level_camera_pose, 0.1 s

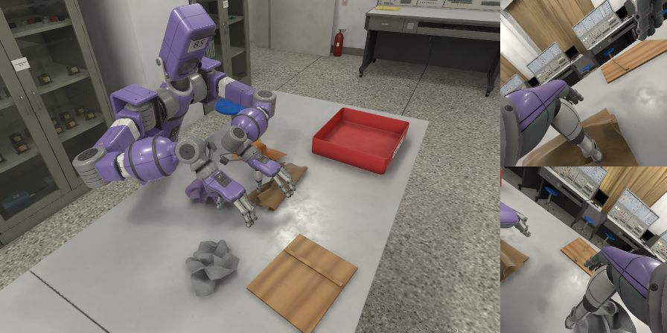R -66 640 667, 8 100 -4, 85 -9 -53, 96, tips 15 -12 123, 21 106 124, 4 106 126, -12 107 122. L 53 698 817, 26 95 -16, -81 31 50, 96, tips 15 12 123, 21 -104 125, 4 -106 126, -13 -107 122. Base. Camera 1543, -2 59 81, 100 4 0
R484660417508600496585491447096t500500500i500500500m500500500r500500500 L513675454526595484419531550096t500500500i500500500m500500500r500500500 B500500500

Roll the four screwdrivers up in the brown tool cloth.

R484660417507600495585491447095 L513677455526595484419531550096t500500501i500499500
